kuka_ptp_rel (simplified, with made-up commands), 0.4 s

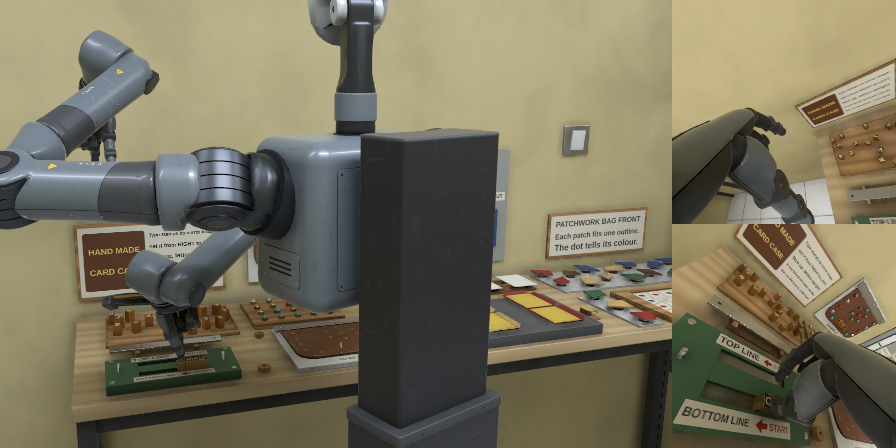R joints 84 -1 -98 90 63 -110 146, 416 127 63, -1 -21 -98, 78 -61 12, 9, tips 17 29 123, 25 63 125, 6 45 64, -14 43 56. L joints 62 69 -28 119 69 -97 54, 569 208 414, 0 0 -100, -100 0 0, 71, tips 17 13 122, 29 -105 124, 6 -44 75, -13 -40 67. Torso joints 718. Base. Camera -787 705 578, 76 -61 -21, -62 -78 0

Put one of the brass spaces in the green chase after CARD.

R: PTP_REL {A1 4.41, A2 14.21, A3 -4.55, A4 6.49, A5 -8.80, A6 17.06, A7 -15.00}
R: GRIP(12.4)
R: SET_thumb({thumb_x 0.0, thumb_y -0.9, thumb_z 0.0})
R: SET_index({index_x 0.0, index_y 1.3, index_z 0.0})
R: SET_middle({middle_x 0.0, middle_y -1.5, middle_z 9.7})
R: SET_ring({ring_x 0.0, ring_y -2.1, ring_z 8.6})
L: PTP_REL {A1 0.21, A2 0.04, A3 0.14, A4 0.00, A5 0.20, A6 -0.21, A7 0.01}
L: GRIP(70.6)
SET_torso({t1 -1.7})
